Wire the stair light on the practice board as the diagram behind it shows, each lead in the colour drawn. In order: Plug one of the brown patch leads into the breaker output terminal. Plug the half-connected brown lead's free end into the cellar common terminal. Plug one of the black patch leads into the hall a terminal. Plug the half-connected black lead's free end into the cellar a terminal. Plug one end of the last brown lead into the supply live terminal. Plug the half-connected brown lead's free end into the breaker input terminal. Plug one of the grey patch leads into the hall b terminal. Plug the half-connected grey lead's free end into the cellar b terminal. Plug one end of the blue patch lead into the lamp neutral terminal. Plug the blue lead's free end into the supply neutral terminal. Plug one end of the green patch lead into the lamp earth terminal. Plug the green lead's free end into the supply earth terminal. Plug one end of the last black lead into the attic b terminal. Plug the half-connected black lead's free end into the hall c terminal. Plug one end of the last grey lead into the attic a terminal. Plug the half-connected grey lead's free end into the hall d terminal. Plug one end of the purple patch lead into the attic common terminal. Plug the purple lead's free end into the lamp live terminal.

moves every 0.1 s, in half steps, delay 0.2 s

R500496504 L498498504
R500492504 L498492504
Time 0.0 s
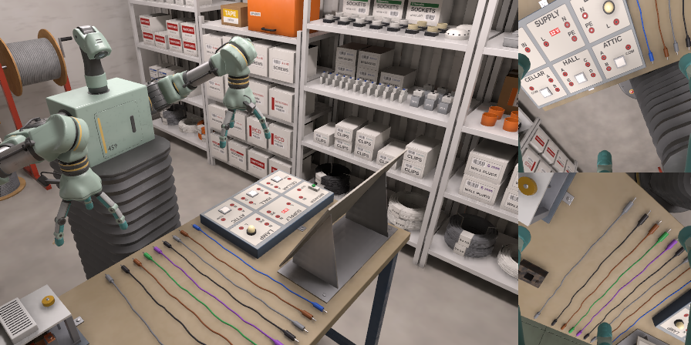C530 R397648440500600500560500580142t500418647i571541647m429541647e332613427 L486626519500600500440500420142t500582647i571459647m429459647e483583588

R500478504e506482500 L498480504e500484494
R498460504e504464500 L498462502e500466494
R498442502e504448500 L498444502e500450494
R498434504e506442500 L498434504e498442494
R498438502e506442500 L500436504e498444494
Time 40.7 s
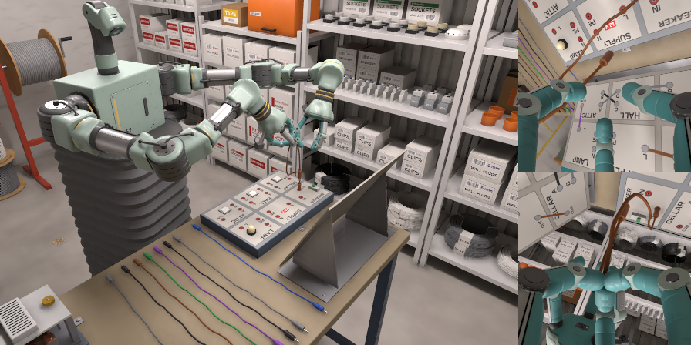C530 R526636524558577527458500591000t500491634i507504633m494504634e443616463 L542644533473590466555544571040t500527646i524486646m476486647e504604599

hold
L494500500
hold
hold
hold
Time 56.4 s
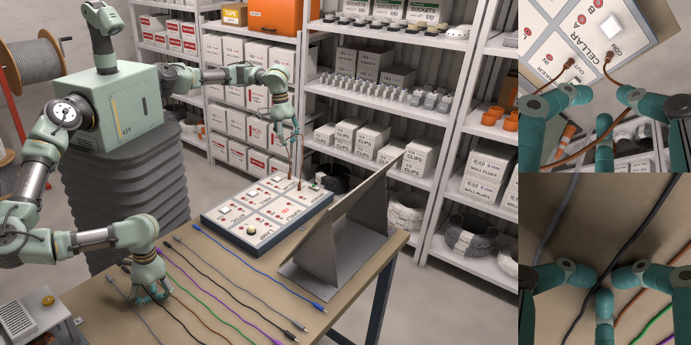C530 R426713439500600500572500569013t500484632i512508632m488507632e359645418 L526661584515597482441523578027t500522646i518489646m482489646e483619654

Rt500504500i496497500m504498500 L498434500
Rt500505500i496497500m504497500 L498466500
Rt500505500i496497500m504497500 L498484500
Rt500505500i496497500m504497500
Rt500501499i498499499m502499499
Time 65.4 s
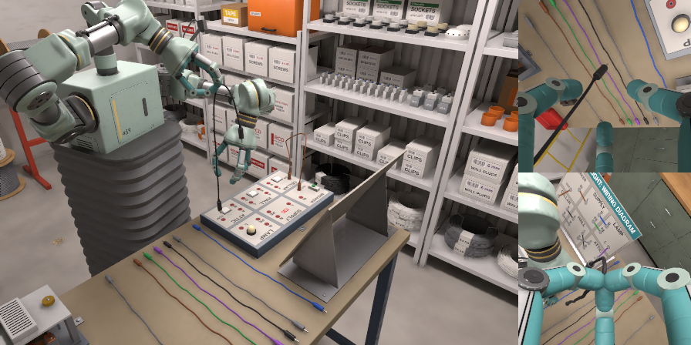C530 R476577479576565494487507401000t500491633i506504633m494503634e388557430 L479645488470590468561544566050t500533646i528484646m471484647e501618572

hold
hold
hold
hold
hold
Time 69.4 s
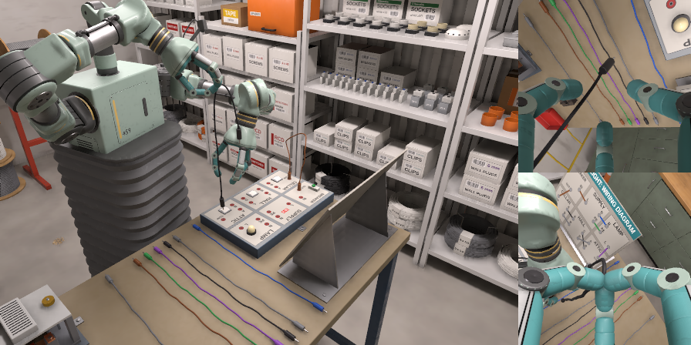C530 R476577479576565494487507401000t500491633i506504633m494503634e388557430 L479645488470590468561544566050t500533646i528484646m471484647e501618572

hold
hold
hold
hold
hold
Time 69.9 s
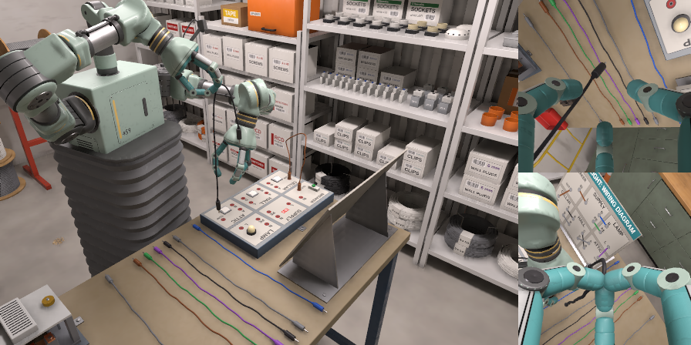C530 R476577479576565494487507401000t500491633i506504633m494503634e388557430 L479645488470590468561544566050t500533646i528484646m471484647e501618572

hold
hold
hold
hold
hold
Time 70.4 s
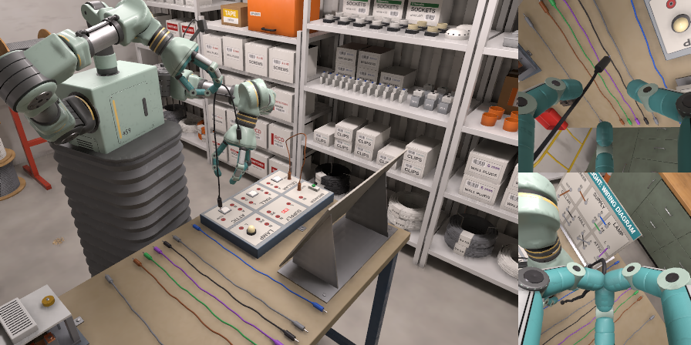C530 R476577479576565494487507401000t500491633i506504633m494503634e388557430 L479645488470590468561544566050t500533646i528484646m471484647e501618572

hold
hold
hold
L498498502m501501500
L494508498t500492500i493504500m508505500
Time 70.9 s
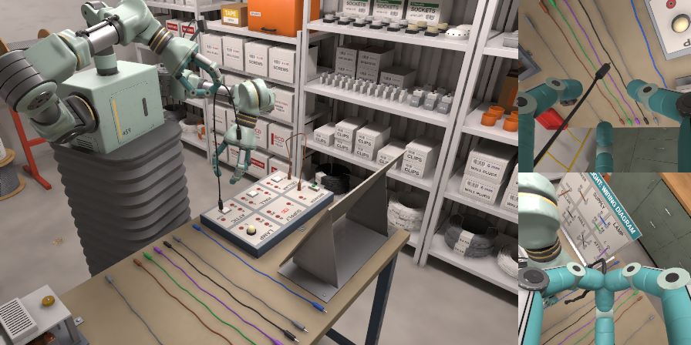C530 R476577479576565494487507401000t500491633i506504633m494503634e388557430 L479645488470590468561544566050t500533646i528484646m471484647e501618572

L488522495t500489500i490505500m511506500
L477542489t500489500i490505500m511506500
L471554483t500499500i498501500m503502499
L465562482t500495499i493504498m507504497
L467562482t500499500i500501500m501501500
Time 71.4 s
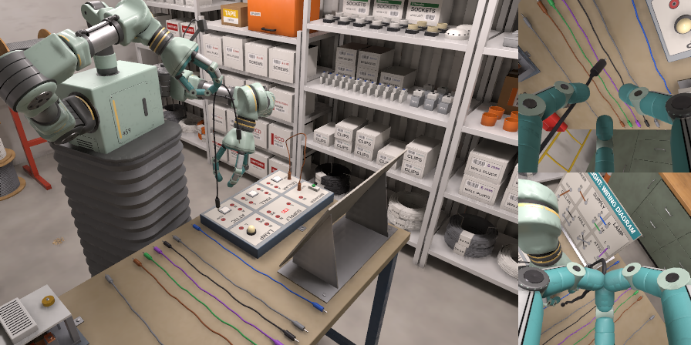C530 R476577479576565494487507401000t500491633i506504633m494503634e388557430 L478649487470590468561544566030t500523646i520488646m481489647e500621571

L473552485t500496499i496503499m505503499
L479538489t500499501i499501501m499500501
L488518495t500498499i498501499m502501499
Lt500499501i500500501m498499501
Lt500498499i497501499m503501499
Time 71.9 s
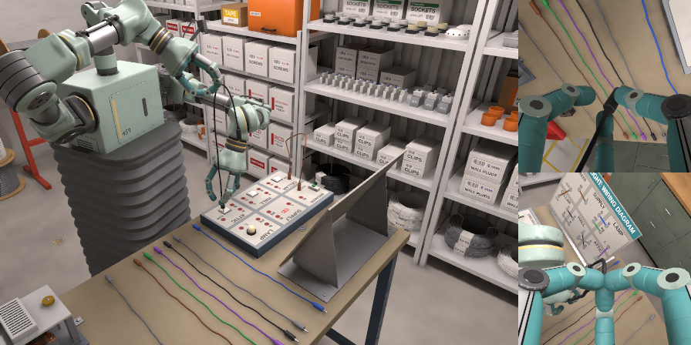C530 R476577479576565494487507401000t500491633i506504633m494503634e388557430 L471662483470590468561544566020t500519646i516491646m486492646e497630568

Lt500501501i501499501m499499501
Lt500500501
Lt500501501i501499501m498499501
hold
hold
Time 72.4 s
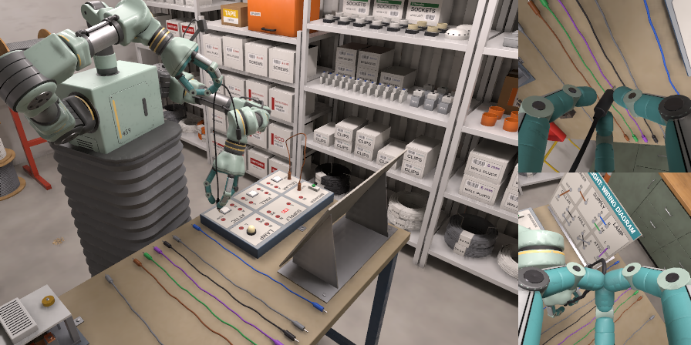C530 R476577479576565494487507401000t500491633i506504633m494503634e388557430 L471663482470590468561544566020t500519647i516491646m485491646e497631568

hold
L498498498t500494500i496503500m504502500
L498496494
Lt500494500i495503500m504503500
Lt500494500i495503500m504503500
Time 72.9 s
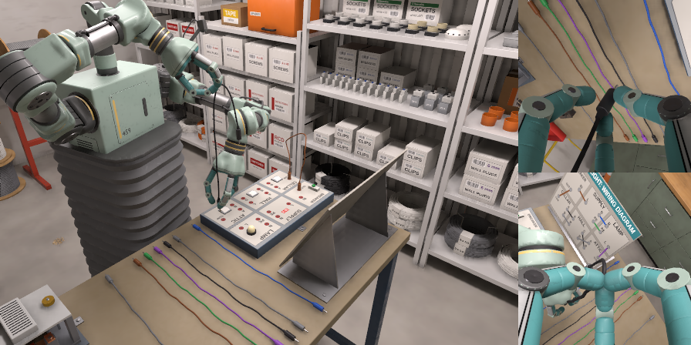C530 R476577479576565494487507401000t500491633i506504633m494503634e388557430 L471663482470590468561544566019t500517647i515491647m485491647e497631568

Lt500496500i499500500m501500500
Lt500492496i490506494m510505494
Lt500486491i481511487m519511487
L498498502t500481487i474515480m525515481
Li475514481
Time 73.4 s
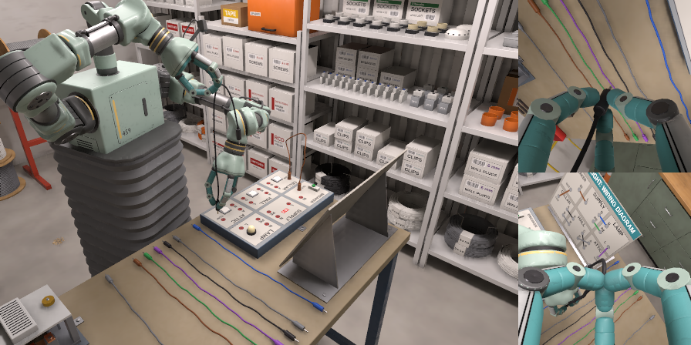C530 R476577479576565494487507401000t500491633i506504633m494503634e388557430 L471662481470590468561544566010t500511647i512493647m488493647e496630567

Li476513482m524513483
Li476513483
hold
hold
R504506508498496500500 L505498518
R511514517498492502500 L514498535502498500500
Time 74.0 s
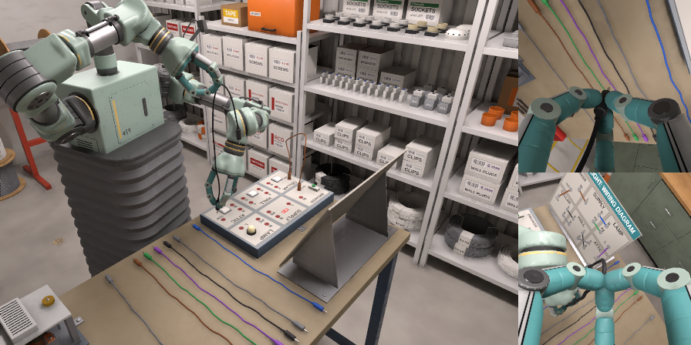C530 R476577479576565494487507401000t500491633i506504633m494503634e388557430 L471663481470590468561544566007t500509646i511494646m489494646e496630567

R524522537498488504500 L529498567504496498500
R535526556498486504500 L542496590506494498500
R544530572496482504500 L551496608506494496500
R546534576496480504500 L554498616506494496500t500483490i475512483
R546536574496480504500 L554498616506494496500e511498604
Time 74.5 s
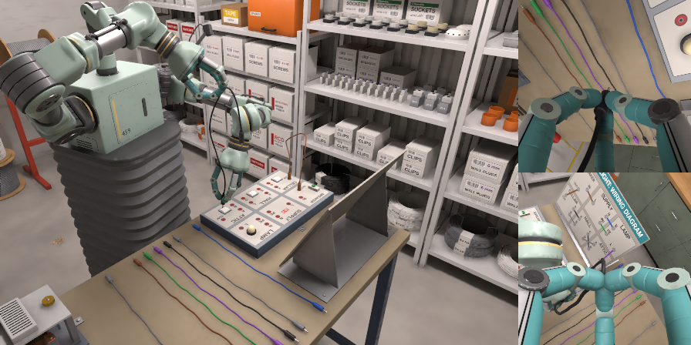C530 R480580484575566498493506400000t500491633i506504633m494503634e393558432 L475663490472591469560542568007t500509646i511494646m489494646e499630576

R543538570496480504500 L554498616508494498500e507494604
R543538566496478506500 L554498614508494498500
R543542564496478506500 L554500614508494496500
R543540562496476506500 L554498614508494496500
R543542562496478506500 L552498614508494496500
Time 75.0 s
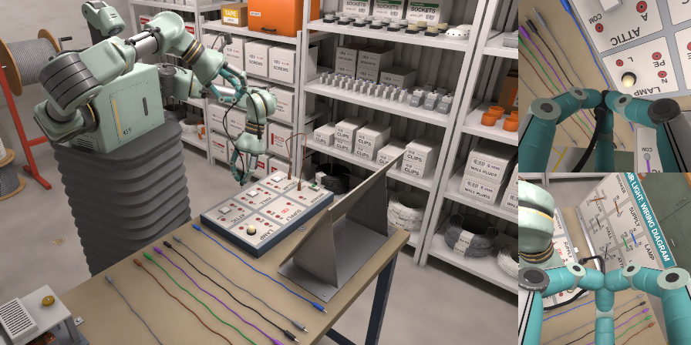C530 R491589500572569508508503400000t500491633i506504633m494503634e408560439 L488663517476593472558537573007t500509646i511494646m489494646e502628600

R541550560498478506500 L549508610508492498500
R539564556498478504500 L547522604508492498500
R532586546498478504500 L543546592508494496500
R528604535496480504500 L538566578508494496500
R519616519498482504500 L527580561506494496500
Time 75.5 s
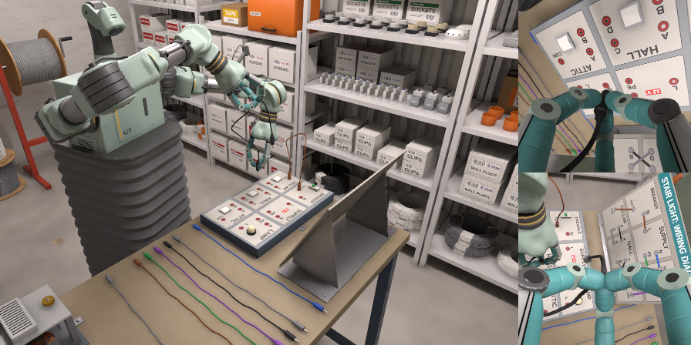C530 R501601515566573518526501403000t500491633i506504633m494503634e422566447 L501665542480595476555531578007t500509646i511494646m489494646e499624623

R512616505498484504500 L518584543
R502608492498484504500 L509580526502498498500
R495594482498488502500 L503570512i475511483m525512483
R493568484498492502500 L498552502
R494542492 L496534498
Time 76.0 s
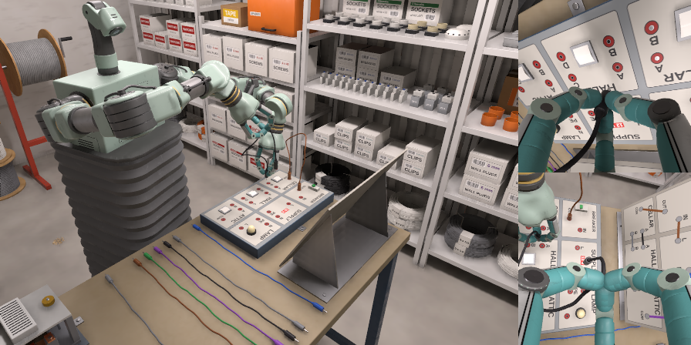C530 R506626519560576526539500408000t500491633i506504633m494503634e430582447 L508682556482596479552527581007t500509646i511494646m489494646e493630634

R496516498 L496516498
hold
R496498500 L498500500
hold
hold
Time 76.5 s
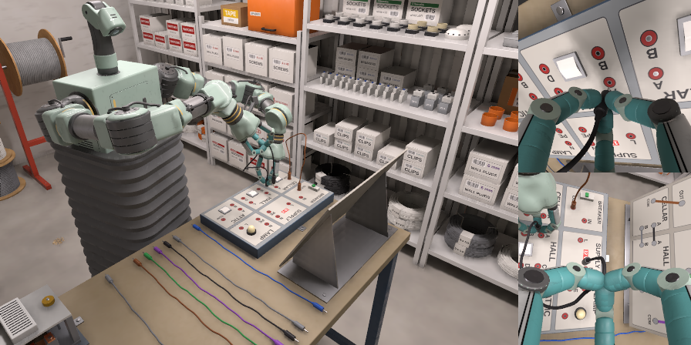C530 R506637518558577527543500409000t500491633i506504633m494503634e430589445 L508691556483596479552527581007t500509646i510494646m489494646e492634634

hold
hold
R496496498 L496496498
R496496496 L496494496
hold
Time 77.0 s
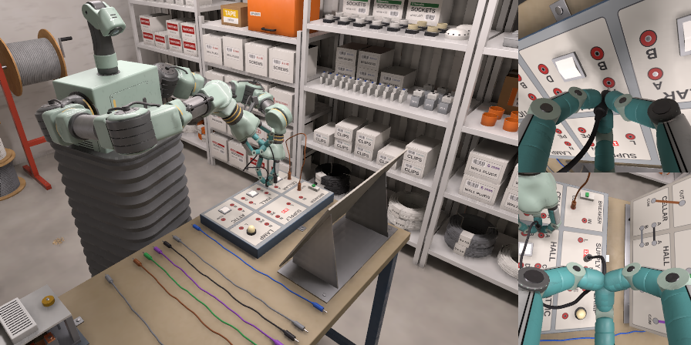C530 R506637518558577527542500409000t500491633i506504633m494503634e430589445 L508691556483596479552527581007t500509646i510494646m489494646e492634634

Lt500484490i474511482m525512482
hold
hold
hold
hold
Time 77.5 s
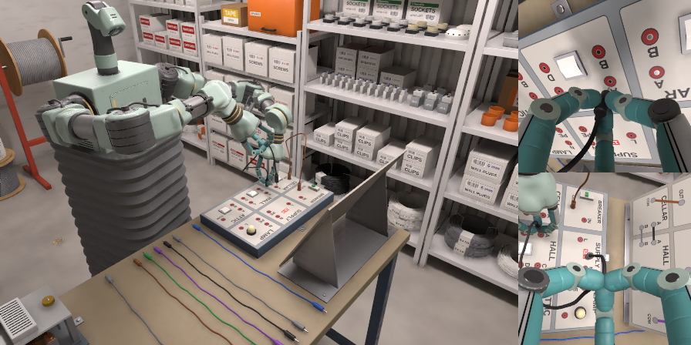C530 R505636517558577527542500409000t500491633i506504633m494503634e430589444 L508690555483596479552527581007t500509646i510494646m489494646e492634634

hold
hold
hold
hold
hold
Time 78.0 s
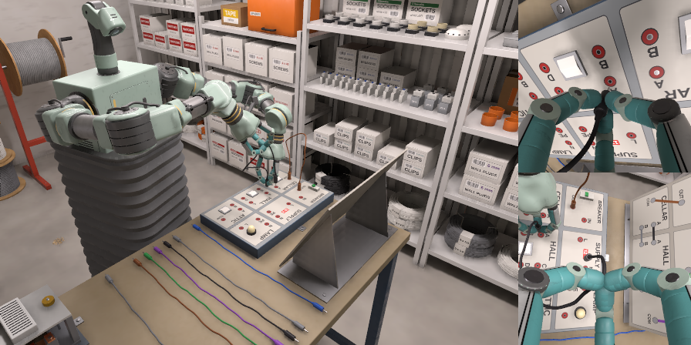C530 R505636517558577527542500409000t500491633i506504633m494503634e430589444 L508690555483596479552527581007t500509645i510494646m489494646e492634634

Li474510482m526512482
hold
hold
hold
hold
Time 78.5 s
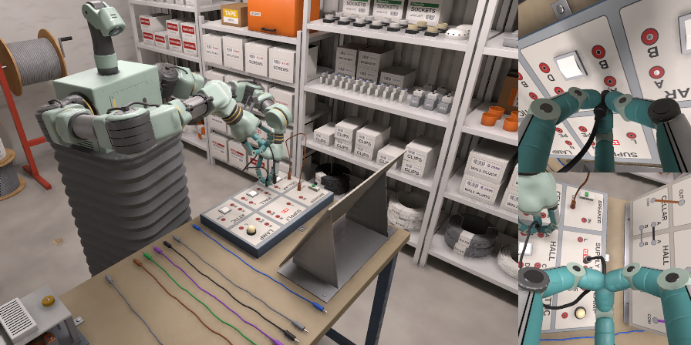C530 R505637517558577527542500409000t500491633i506504633m494503634e430589444 L508690555483596479552527581007t500509645i510494646m489494646e492634634

hold
hold
hold
hold
hold
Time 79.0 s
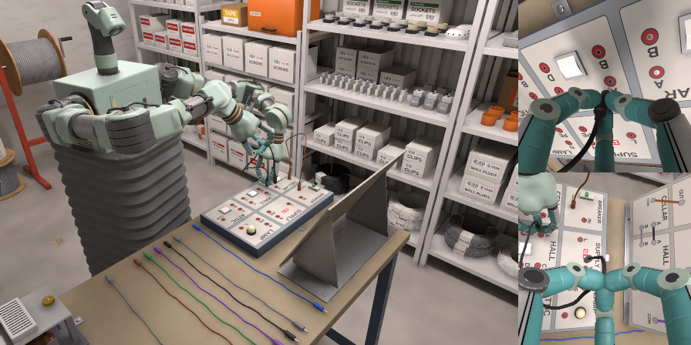C530 R505637517558577527542500409000t500491633i506504633m494503634e430589444 L508690555483596479552527581007t500509645i510494646m489493646e492634634

hold
L496500498
L496502498
L496506498
L496508498
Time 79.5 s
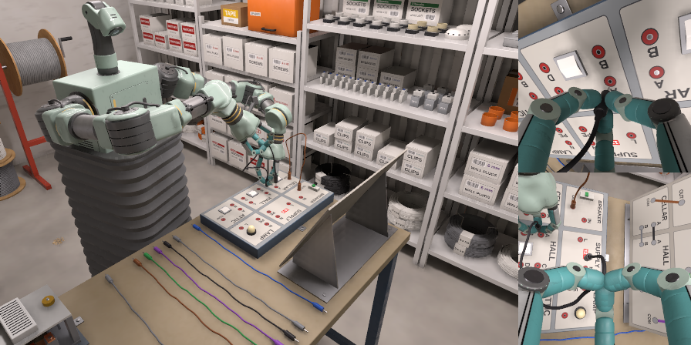C530 R505637517558577527542500409000t500491633i506504633m494503634e430589444 L508691555483596479552527581007t500509645i510494646m489493646e492634634

L496510496
L496508496t500485491m526511482
L496508496
L496508498
L496510498
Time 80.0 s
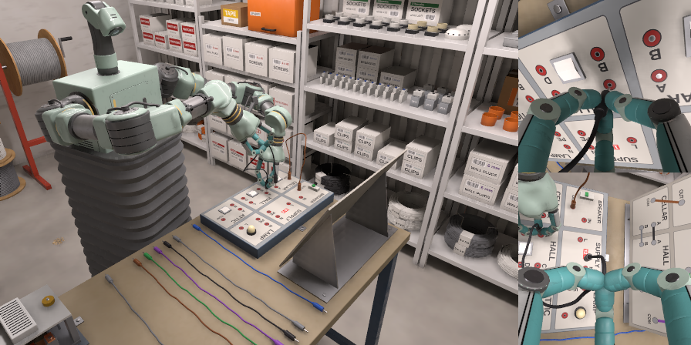C530 R505637517558577527542500409000t500491633i506504633m494503634e430589444 L508693555483596479552527581007t500509645i510494646m489493646e492635633

L496510500
L496510500
L496510500
L496514500
L496516500
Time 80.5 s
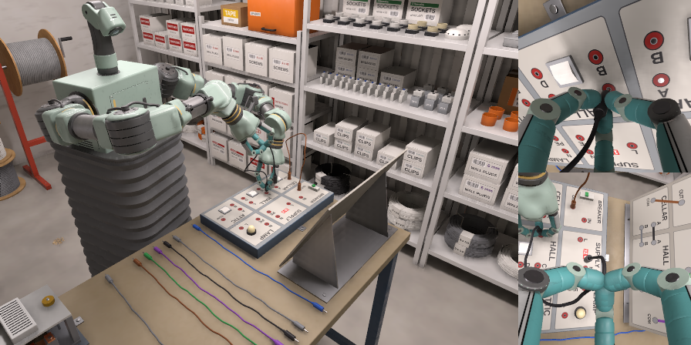C530 R505636517558577527542500409000t500491633i506504633m494503634e430589444 L507695555483596479552527581007t500509645i510493646m489493646e492636633

L496516500
L496516502
L494520502
L494524502t500487493
R498498500 L494526502t500484490i476515483m523515483
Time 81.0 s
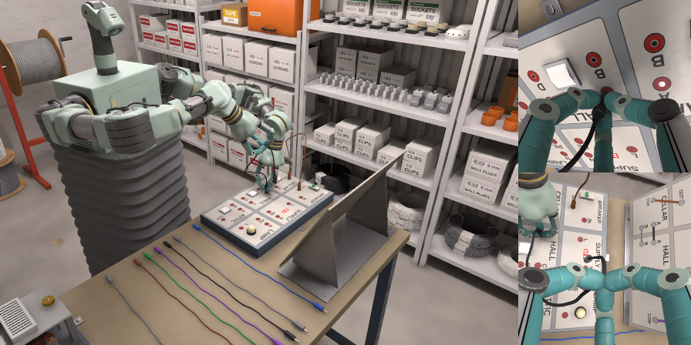C530 R505636517558577527542500409000t500491633i506504633m494503634e430589444 L507697555483596479552527581007t500508645i511493646m490492646e492637633

L494528502
hold
hold
hold
L494516500504500502500t500488493i480512487m519512488
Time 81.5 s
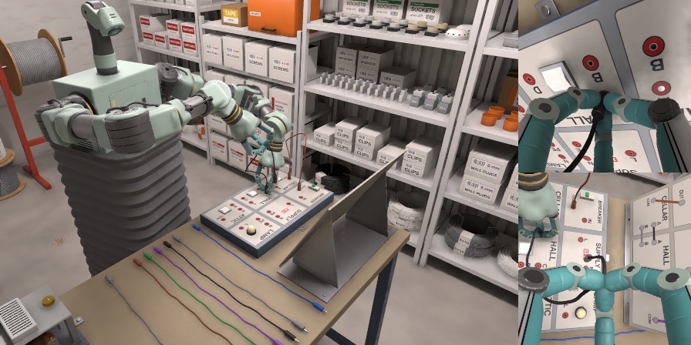C530 R505636517558577527542500409000t500491633i506504633m494503634e430589444 L507699555483596478552527581006t500507644i511493645m490492645e491638633

L494510502t500495498i492505496m508505496
L494500502t500501500i501500500m499500500
L496486504t500502500i501499500m499499500
L498468506t500504500i502499500m498499500
L504448510t500504500i503498499m498499499
L511430517t500514502i510494500m490495500
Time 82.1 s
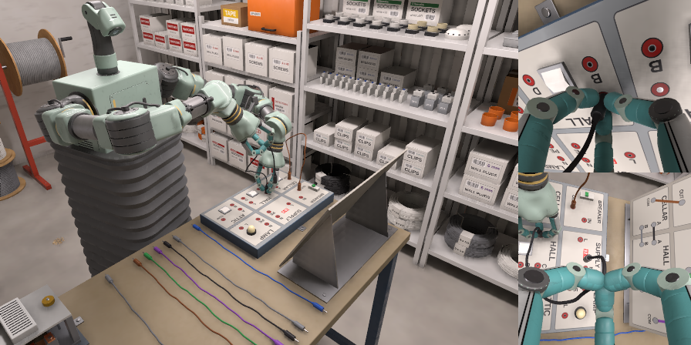C530 R506637517558577527542500409000t500491633i506504633m494503634e430589444 L508698555483596480552526581010t500509644i513492646m487491646e491637633

L519418525t500515502i510495500m489494500
L530408531t500512502i508496501m492496501
L537400526498502500500t500506501
L538398508496506502500
L535398482492512504500t500502500
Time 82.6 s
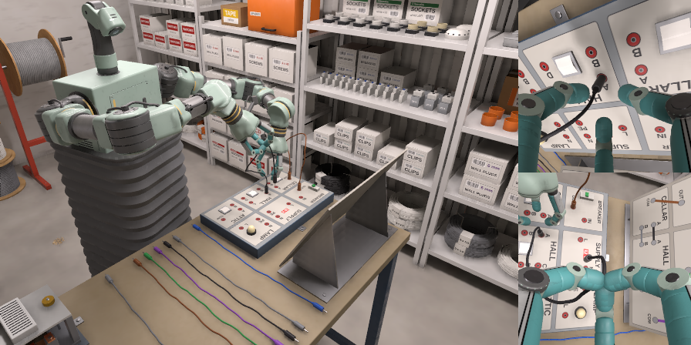C530 R505636517558577527542500409000t500491633i506504633m494503634e430589444 L511684560483596480552526581036t500525646i522487646m477486646e493629636

L532402452490516506500t500501500
L531404434488518507500
L530406424488520507500
L528406423488520507500
L524410423488518507500
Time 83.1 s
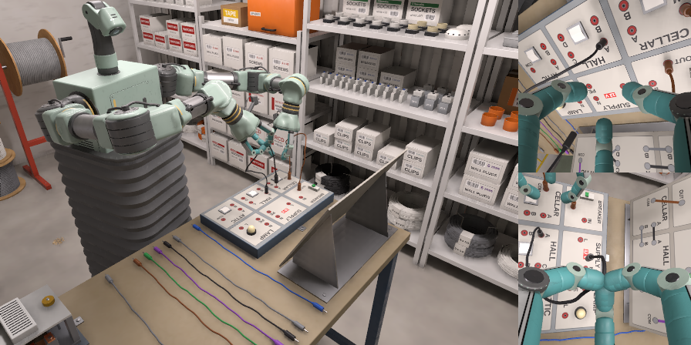C530 R505636517558577527542500409000t500491633i506504633m494503634e430589444 L520661555477594476558533574040t500528647i524486646m476486647e498618629

L516422425488516507500
L498448426490514504500
L479478431494510502500
L469500445
L472510463
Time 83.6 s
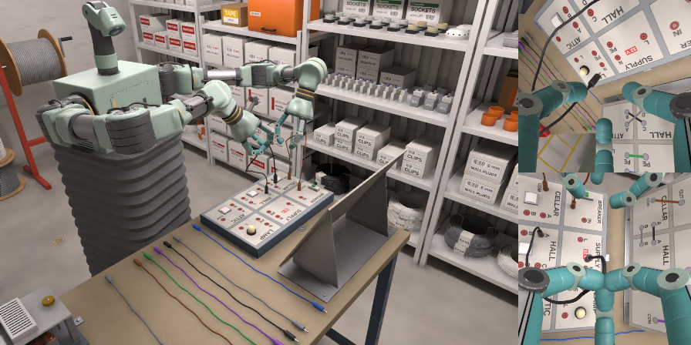C530 R505636517558577527542500409000t500491633i506504633m494503634e430589444 L525643538468590471566543562040t500528647i524486646m476486647e504608610

L481508481498500500500
hold
hold
hold
hold
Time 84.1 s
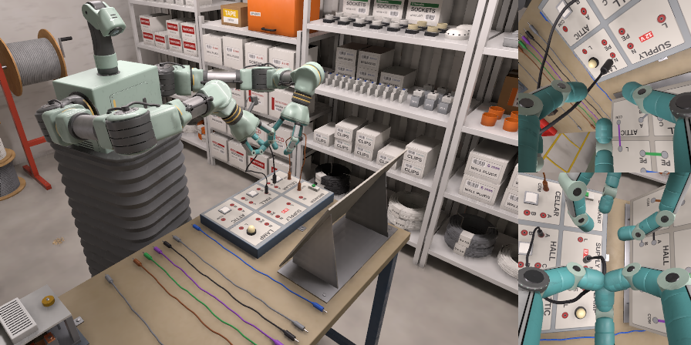C530 R505636517558577527542500409000t500491633i506504633m494503634e430589444 L521645530467590471567544560040t500528647i524486646m476486647e504610605

hold
hold
hold
hold
hold
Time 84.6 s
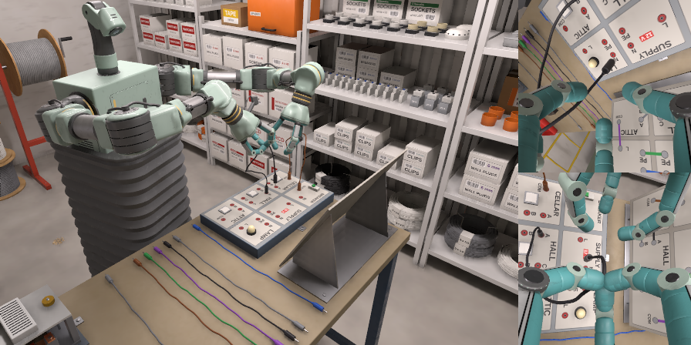C530 R505636517558577527542500409000t500491633i506504633m494503634e430589444 L521645530467590471567544560040t500528647i524486646m476486647e504610605

hold
hold
hold
hold
hold
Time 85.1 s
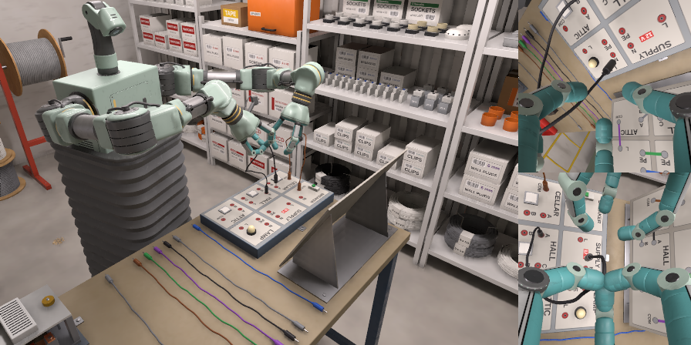C530 R505636517558577527542500409000t500491633i506504633m494503634e430589444 L521645530467590471567544560040t500528647i524486646m476486647e504610605

hold
L490514494t500498500i499501500m501501500
L483532489t500495500i496502500m504503500
L477554481t500495500
L473566475t500496500i496502500m504503500
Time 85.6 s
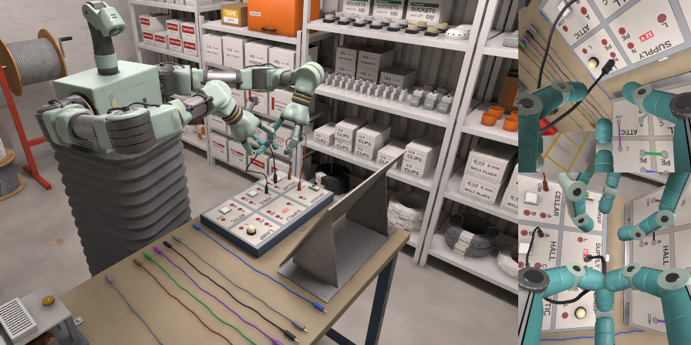C530 R505636517558577527542500409000t500491633i506504633m494503634e430589444 L521645529467590470567544560039t500527647i524486646m476486647e504610605

L471574473t500497499i496503499m504502499
L469574473t500490497i488507495m512507495
L473562477t500497499i496502499m504502499
L477546483498500498500t500502501i503499501m498499501
L488524491i506497503
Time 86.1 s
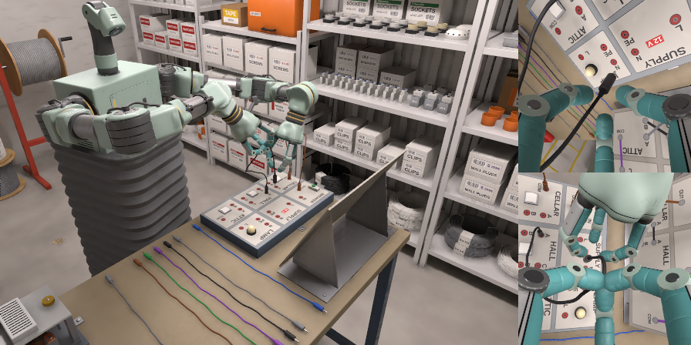C530 R505637517558577527542500409000t500491633i506504633m494503634e430589444 L515660525467590471567544560022t500519646i516491645m484491645e503621604

hold
L496500500m498499501
L496498500
hold
hold
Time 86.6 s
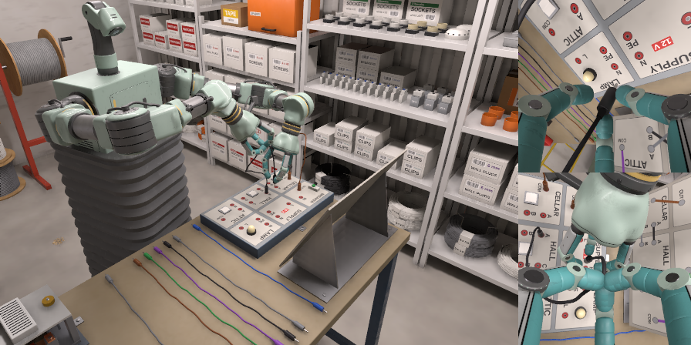C530 R505636517558577527542500409000t500491633i506504633m494503634e430589444 L513667522468590470567544560026t500521646i518490647m482490646e502625603

Lt500496500i496502500m503502500
Lt500495500i495502500m504502500
Lt500495500i495503500m504503500
Lt500495500i495503500m504503500
Lt500495500i495503500m505503500
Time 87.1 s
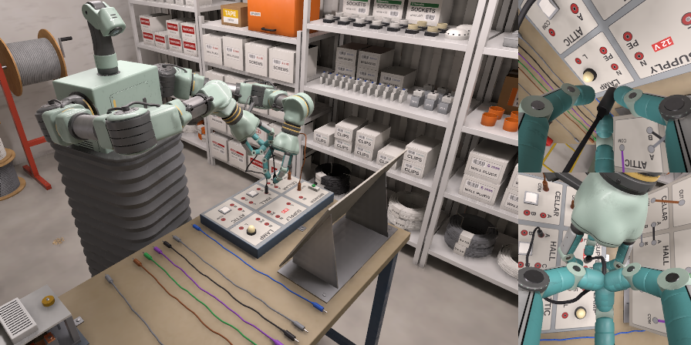C530 R505636517558577527542500409000t500491633i506504633m494503634e430589444 L513667522468590470567544560021t500518647i516491647m484491647e502625603

Lt500495500i495503500m505502500
Lt500497500i499501500m501500500
Lt500493496i490506494m510506494
Lt500486492i480511486m519511487
Lt500481488i474515480m525515481
